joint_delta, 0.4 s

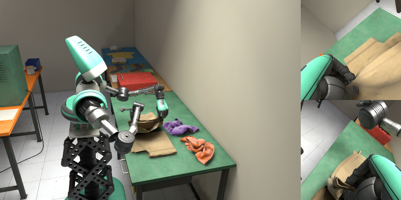R joints 58 55 -64 132 88 -58 -22, 307 -20 981, -1 12 -99, 0 99 12, 0, tips 15 30 123, 21 45 124, 3 46 125, -13 47 122, -28 49 110. L joints 59 12 -43 80 68 -91 -42, 505 -18 981, -1 8 -100, 0 100 8, 0, tips 17 -39 124, 22 -54 126, 2 -52 126, -13 -47 121, -28 -49 109. Torso joints 297. Base. Camera 71 -1448 1841, 22 87 -43, 97 -24 1

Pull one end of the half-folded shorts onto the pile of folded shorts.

R458567504500531531417499t504533485i498482491m503491495r500500500l500500500 L508474451460497553503500t503465481i497522489m502511494r500500500l500500500 B500500500
